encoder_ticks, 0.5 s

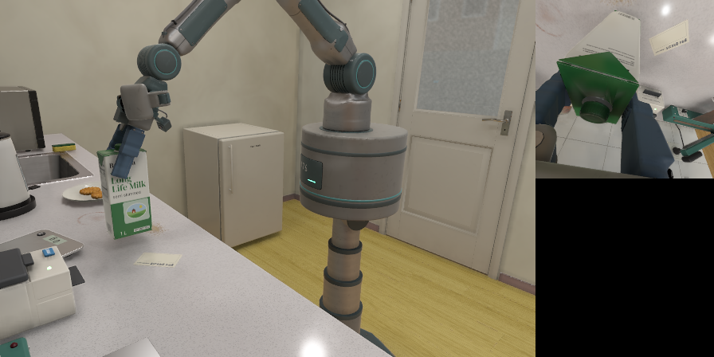R joints -15 46 87 1 21 -2, 734 194 184, 41 12 -90, -28 96 0, 67. Torso joints 368. Camera 731 1018 400, -37 -89 -29, -93 38 1
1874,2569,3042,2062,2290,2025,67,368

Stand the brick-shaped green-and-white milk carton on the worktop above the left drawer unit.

1767,2553,3065,1944,2292,2218,63,368
